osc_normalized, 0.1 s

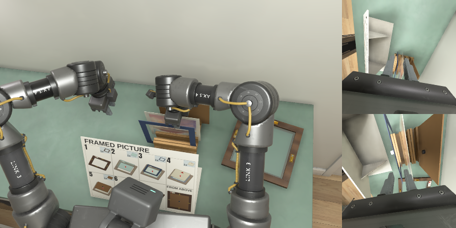R 481 -50 259, 0 0 -100, 99 -12 0, 27. L 491 182 318, 0 0 -100, 100 -10 0, 25. Camera -20 -178 1295, 45 13 -88, 9 -99 -10

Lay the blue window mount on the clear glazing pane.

[0.000, 0.001, -0.065, 0.000, 0.000, 0.000, 0.50, 0.000, 0.000, 0.000, 0.000, 0.000, 0.000, 0.54]
